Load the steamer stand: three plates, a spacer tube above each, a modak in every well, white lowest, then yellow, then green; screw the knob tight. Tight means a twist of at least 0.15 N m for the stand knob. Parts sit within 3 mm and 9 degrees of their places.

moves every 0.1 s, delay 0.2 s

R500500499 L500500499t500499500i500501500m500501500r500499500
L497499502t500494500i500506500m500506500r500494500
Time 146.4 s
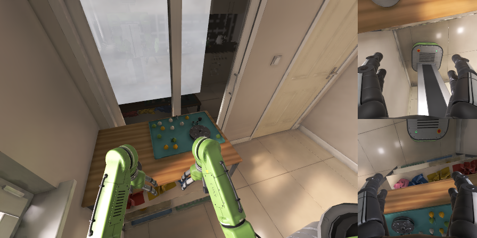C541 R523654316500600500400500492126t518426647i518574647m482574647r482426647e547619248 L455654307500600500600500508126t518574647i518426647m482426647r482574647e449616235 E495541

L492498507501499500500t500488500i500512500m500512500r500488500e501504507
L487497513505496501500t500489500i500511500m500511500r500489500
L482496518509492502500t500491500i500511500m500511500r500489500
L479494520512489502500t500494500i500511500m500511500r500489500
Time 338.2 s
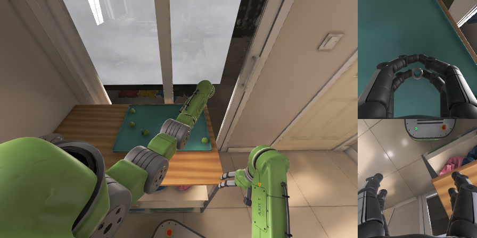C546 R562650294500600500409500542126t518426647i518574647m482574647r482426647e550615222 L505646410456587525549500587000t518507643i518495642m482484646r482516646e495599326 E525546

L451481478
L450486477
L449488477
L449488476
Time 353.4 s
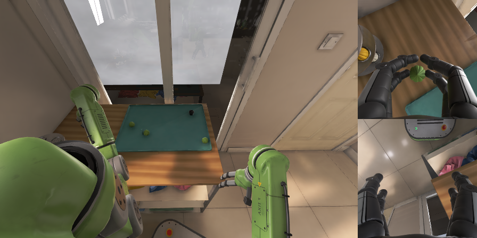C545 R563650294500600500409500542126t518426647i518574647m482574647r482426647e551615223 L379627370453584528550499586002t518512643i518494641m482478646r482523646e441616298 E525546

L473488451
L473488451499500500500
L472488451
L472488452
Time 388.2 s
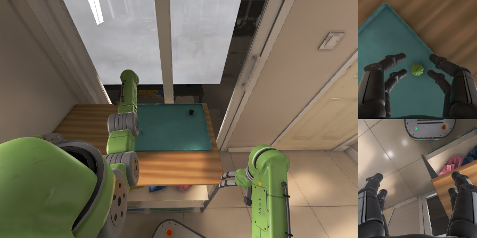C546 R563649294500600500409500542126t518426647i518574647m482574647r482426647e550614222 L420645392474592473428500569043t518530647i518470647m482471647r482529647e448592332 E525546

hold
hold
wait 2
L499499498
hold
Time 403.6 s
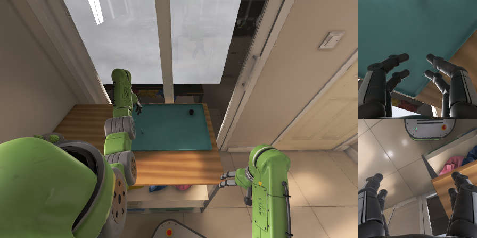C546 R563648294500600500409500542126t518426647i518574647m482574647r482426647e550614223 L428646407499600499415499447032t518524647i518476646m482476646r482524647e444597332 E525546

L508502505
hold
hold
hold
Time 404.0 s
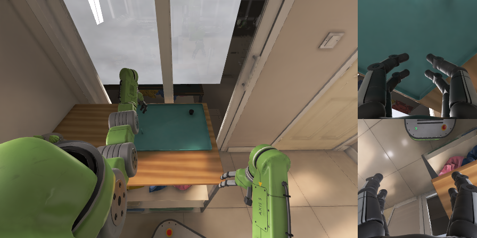C546 R563648294500600500409500542126t518426647i518574647m482574647r482426647e550614223 L433648412500600499420499440032t518524647i518476646m482476646r482524647e447594336 E525546

B500500499
B502498491
B504494476
B507489459
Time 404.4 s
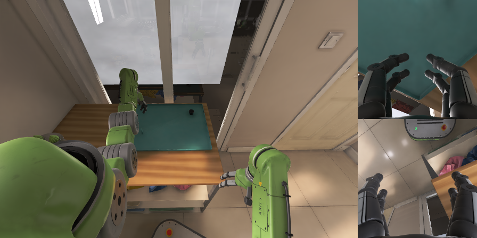C546 R563648294500600500409500542126t518426647i518574647m482574647r482426647e550614223 L433648412500600499420499440032t518524647i518476646m482476646r482524647e447595336 E525546

B509485445
B510482436
B511481433
L499498497 B511482435
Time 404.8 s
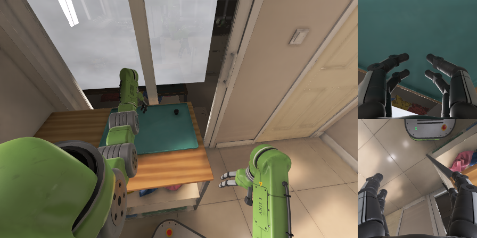C546 R563648294500600500409500542126t518426647i518574647m482574647r482426647e550614224 L434648412500600499420500440032t518524647i518476646m482476646r482524647e444595335 E525546

B509484442
B507487453
B505492468
B502497486
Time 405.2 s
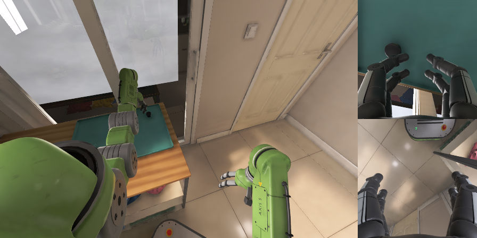C546 R562649293500600500409500542126t518426647i518574647m482574647r482426647e549614223 L433648411500600499420499440032t518524647i518476646m482476646r482524647e443595335 E525546

hold
hold
hold
hold
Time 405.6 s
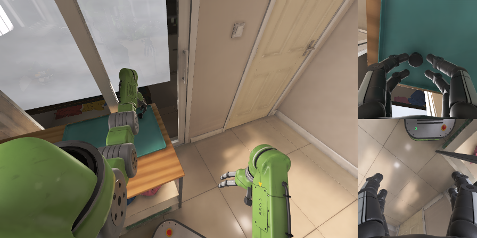C546 R562648294500600500409500542126t518426647i518574647m482574647r482426647e550614223 L433648411500600499420499440032t518524647i518476646m482476646r482524647e447595336 E525546

hold
hold
hold
hold
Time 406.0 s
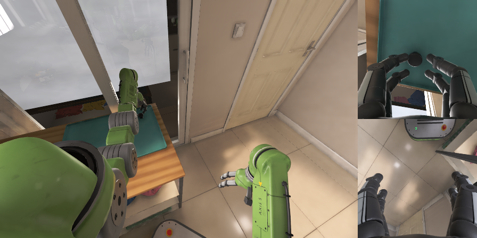C546 R563649294500600500409500542126t518426647i518574647m482574647r482426647e550614223 L433648412500600499420499440032t518524647i518476646m482476646r482524647e447595336 E525546

L502495500501501500500
L504492501501502500500
L503493500
L502496499500501500500
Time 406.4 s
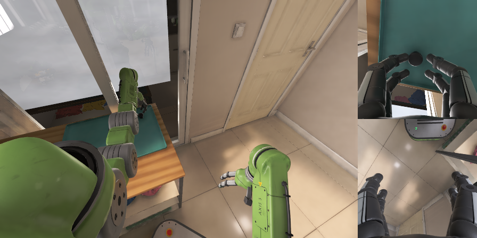C546 R563648294500600500409500542126t518426647i518574647m482574647r482426647e551614223 L434647412500600500419500441032t518524647i518476646m482476646r482524647e447595336 E525546

hold
hold
L500504498500499500500
L500510499
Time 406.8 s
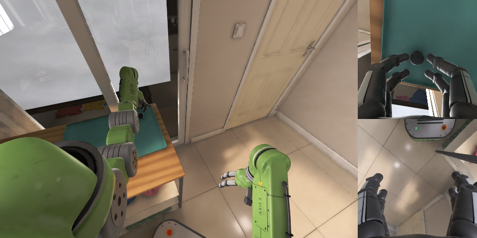C546 R563648294500600500409500542126t518426647i518574647m482574647r482426647e550614223 L434646412500600500419500442032t518524647i518476646m482476646r482524647e447594337 E525546

L501515499500499500500
L501516499500499500500
L501515498
L500511498
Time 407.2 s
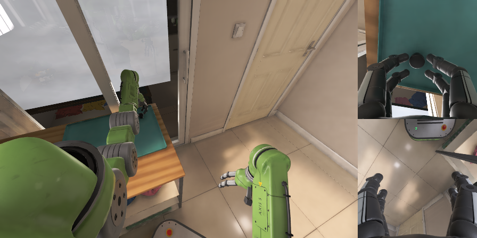C546 R563648294500600500409500542126t518426647i518574647m482574647r482426647e550614223 L434651412500600500419500441032t518524647i518476646m482476646r482524647e447595337 E525546

L500506498
L501501498
hold
hold
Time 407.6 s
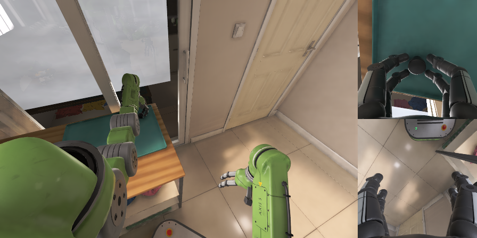C546 R563648294500600500409500542126t518426647i518574647m482574647r482426647e550614223 L434656412500600500420500440032t518524647i518476646m482476646r482524647e447597336 E525546

L500498499
hold
Lt500494500i500505500m500505500r500495500
Lt500489500i500511500m500511500r500489500
Lt500488500i500512500m500512500r500488500
Lt500497499i500504499m500504499r500495499
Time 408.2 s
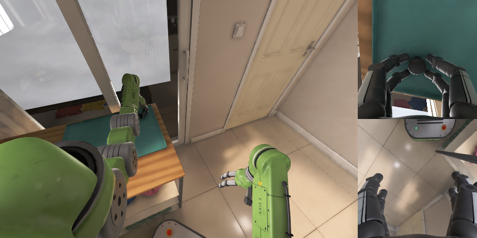C546 R563648294500600500409500542126t518426647i518574647m482574647r482426647e550614223 L434656412500600500420500440026t518521647i518479647m482479647r482521647e447597336 E525546

Lt500493496i500510495m500511495r500489495
L501499499t500487494i500518491m500519491r500481491
Lt500485494i500521491m500521490r500479490
Li500519492
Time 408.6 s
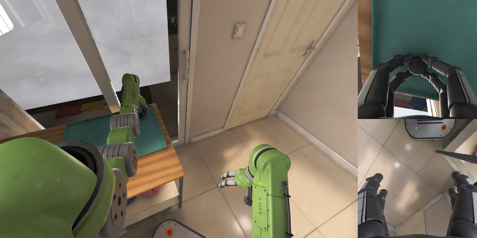C546 R563648294500600500409500542126t518426647i518574647m482574647r482426647e550614223 L434656412500600500420500440012t519514646i518486645m482485646r482514646e447597336 E525546

Lm500518492r500482492
Lt499488494
L501498498
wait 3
L501491498
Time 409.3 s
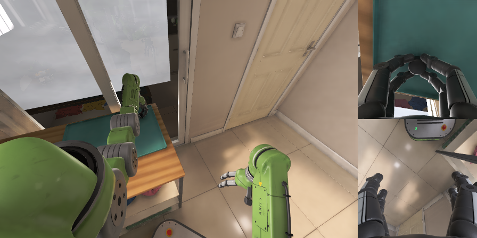C546 R563648294500600500409500542126t518426647i518574647m482574647r482426647e550614223 L435656412500600500420500440010t519512645i518487645m482487645r482512645e447597336 E525546

L501481498
L501469499
L500461498
L500465498
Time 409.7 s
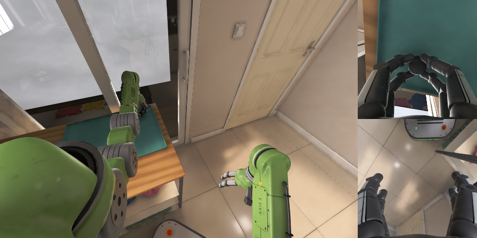C546 R563648294500600500409500542126t518426647i518574647m482574647r482426647e550614223 L435651412500600500420500440010t519512645i518487645m482487645r482512645e448596336 E525546

L500476498
L500488499
hold
hold
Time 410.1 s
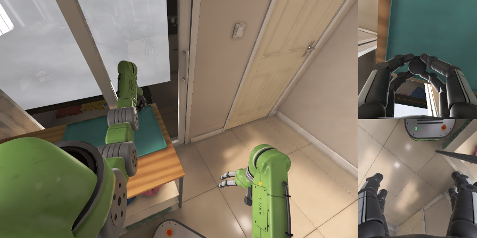C546 R563648294500600500409500542126t518426647i518574647m482574647r482426647e550614223 L435638412500600500420500441010t519512645i518487645m482487645r482512645e447590337 E525546

hold
L501494498
L501491498
L501490498
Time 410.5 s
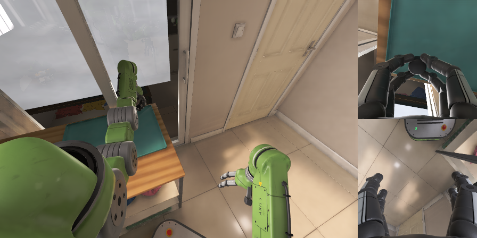C546 R563648294500600500409500542126t518426647i518574647m482574647r482426647e550614223 L435638412500600500420500440010t519512645i518487645m482487645r482512645e447590337 E525546

L500491498
L500493499
hold
L501499498
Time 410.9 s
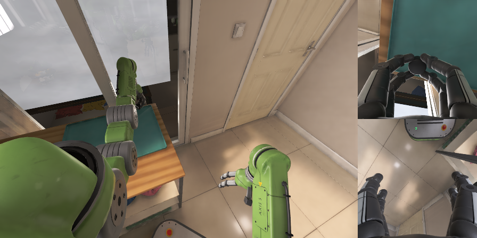C546 R563648294500600500409500542126t518426647i518574647m482574647r482426647e550614223 L434634412500600500420500441010t519512645i518487645m482487645r482512645e447588338 E525546

hold
B500500501
B500500510
Li501519491m501517492r501482492 B501500527
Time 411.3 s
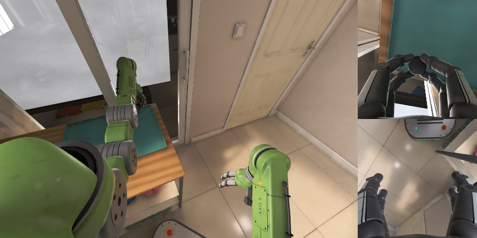C546 R563648294500600500409500542126t518426647i518574647m482574647r482426647e550614223 L435634412500600500420500441010t519512645i518487645m482487645r482512645e447587338 E525546

Li501519491m501517492r501482492 B501500545
Li501519492m501517492r501482492 B501500556
Lt498487494i501519492m501517492r501482492 B501501560
Li501519492m501517492r501482492 B501501556
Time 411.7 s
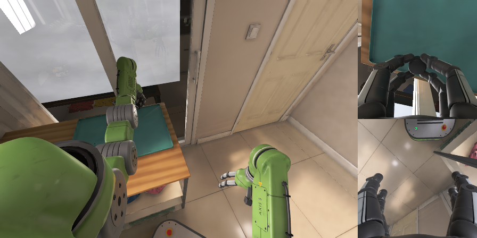C546 R562649294500600500409500542126t518426647i518574647m482574647r482426647e550614221 L434634412500600500420500440010t519512645i518487645m482487645r482512645e449587339 E525546

Li501519491m501517492r501482492 B501500545
Li502519491m502517492r502483492 B501500528
Li502519491m502517492r502483492
Li502519492m502517492r502483492
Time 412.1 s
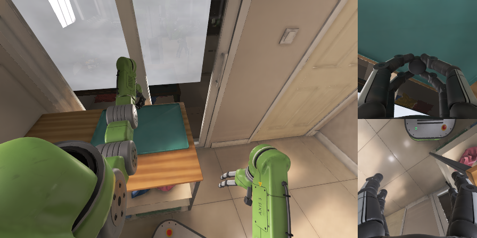C546 R563648294500600500409500542126t518426647i518574647m482574647r482426647e551614222 L435635412500600500420500440010t519512645i518487645m482487645r482512645e449587338 E525546

Li502519492m502517492r502483492
Li502519491m502517492r502483492
Li502519491m502517492r502483492
Li502519491m502517492r502483492
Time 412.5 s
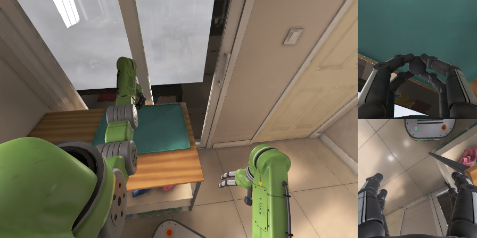C546 R563649294500600500409500542126t518426647i518574647m482574647r482426647e550614223 L435634412500600500420500441010t519512645i518487645m482487645r482512645e447587338 E525546

Li502519491m502517492r502483492
Li502519491m502517492r502483492
Li502519491m502517492r502483492
Li502519491m502517492r502483492
L498498497i502519491m502517492r502483492
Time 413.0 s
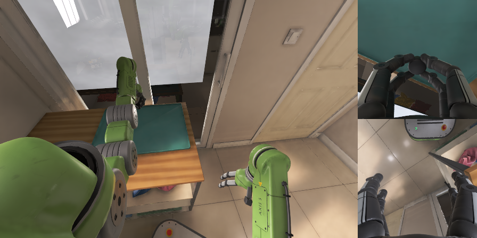C546 R563648294500600500409500542126t518426647i518574647m482574647r482426647e550614223 L435634412500600500420500440010t519513645i518487645m482487645r482512645e447587338 E525546

L493497494500499500500i502519491m502517492r502483492
L484494490500495500500i502519491m502517492r502483492
L472491486500490500500i502519491m502517492r502483492
L464489484500487500500i502519491m502517492r502483492
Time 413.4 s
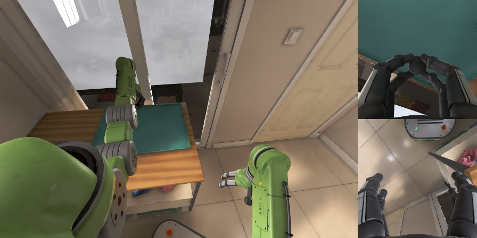C546 R563648294500600500409500542126t518426647i518574647m482574647r482426647e550614223 L433634411500600500420500440010t519513645i518487645m482487645r482512645e446588337 E525546

L460488484500484500500i502519491m502517492r502483492
L459488484500482500500i502519491m502517492r502483492
L458488483500482500500i502519491m502517492r502483492
L458488482500482500500i502519491m502517492r502483492
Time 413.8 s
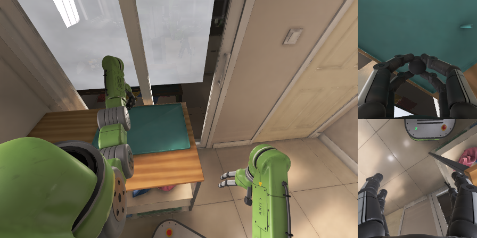C546 R563648294500600500409500542126t518426647i518574647m482574647r482426647e550614223 L419630406500600500433500426010t519513645i518487645m482487645r482512645e439587334 E525546

L457488481500481500500i502519491m502517492r502483492
L457489479500481501500i502519491m502517492r502483492
L457489477500482501500i502519491m502517492r502483492
L457488475500482500500i502519491m502517492r502483492
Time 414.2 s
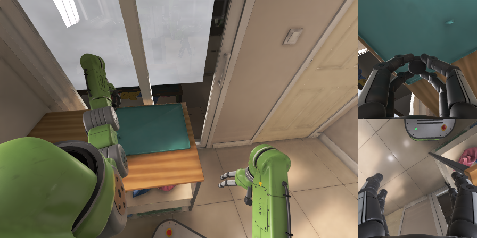C546 R563648294500600500409500542126t518426647i518574647m482574647r482426647e551614223 L400625399501600500455501410010t519513645i518487645m482487645r482512645e430585331 E525546

L457488473499482500500i502519491m502517492r502483492
L458488472499482500500i502519491m502517492r502483492
L459488470500482500500i502519491m502517492r502483492
L460488468500482501500i502519491m502517492r502483492
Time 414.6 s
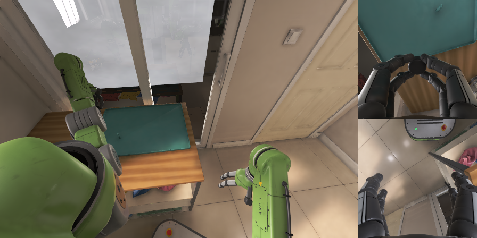C546 R563648294500600500409500542126t518426647i518574647m482574647r482426647e551614223 L381621389500600500482500402010t519513645i518487645m482487645r482512645e420583326 E525546

L460489466500482501500i502519491m502517492r502483492
L462489465500482500500i502519491m502517492r502483492
L463488463500481500500i502519491m502517492r502483492
L465488462500482501500i502519491m502517492r502483492
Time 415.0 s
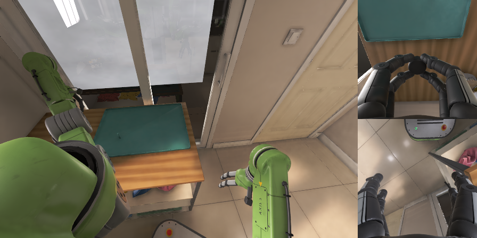C546 R563648294500600500409500542126t518426647i518574647m482574647r482426647e551614223 L364617376500600500509500400010t519513645i518487645m482487645r482512645e411580320 E525546

L466488461500482501500i502519491m502517492r502483492
L468489461500482500500i502519491m502517492r502483492
L470488460500482500500i502519492m502517493r502483493
L472488460500482500500i502519492m502517493r502483493
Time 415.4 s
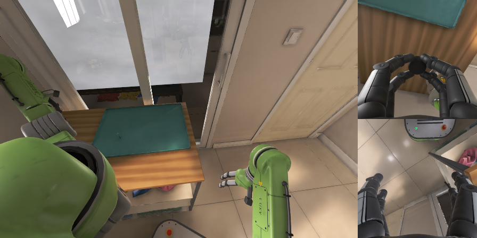C546 R563648294500600500409500542126t518426647i518574647m482574647r482426647e551614223 L348612360500600500536500407010t519513645i518487645m482487645r482512645e402577312 E525546

L474488459499482500500i502519491m502517492r502483492
L475489459499481500500t499487493i502519491m502518492r502483492
L477488460500481501500i502519491m502518492r502483492
L479489460500482501500i502519491m502518492r502483492
